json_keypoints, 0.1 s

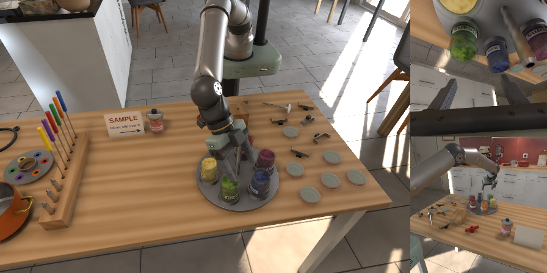R 776 -175 144, 44 35 -82, -62 78 0, 76. Base. Camera 1168 -327 667, -71 10 -70, 15 99 -2
{"arm": {"points": [722.9, -216.9, 243.0, 805.7, -211.9, 144.0, 746.2, -137.2, 144.1]}, "base": [0.0, 0.0, 0.000]}

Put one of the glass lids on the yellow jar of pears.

{"arm": {"points": [718.3, -165.2, 259.0, 791.6, -169.5, 152.7, 734.1, -93.3, 152.8]}, "base": [0.0, -0.2, 0.000]}
